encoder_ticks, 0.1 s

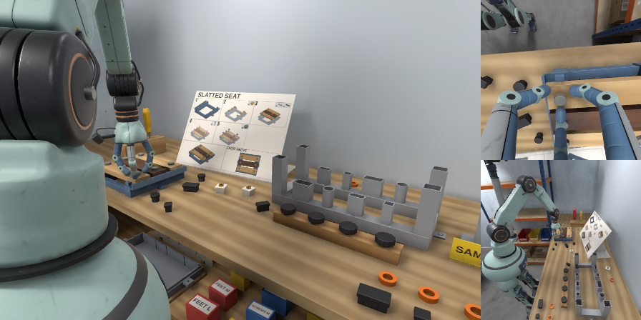R joints -49 38 105 -8 34 -1, 315 372 69, 0 0 -100, 56 83 0, 37, tips 0 -27 146, 21 11 146, -25 14 146. Torso joints 307. Base. Camera -114 -370 354, 74 60 -30, 63 -78 -2
1495,2482,3245,1961,2430,2038,37,0,-27,146,21,11,146,-25,14,146,307,0,0,2048

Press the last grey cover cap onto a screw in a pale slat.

1495,2481,3244,1962,2432,2037,40,0,-26,147,22,13,146,-28,16,146,307,0,0,2048
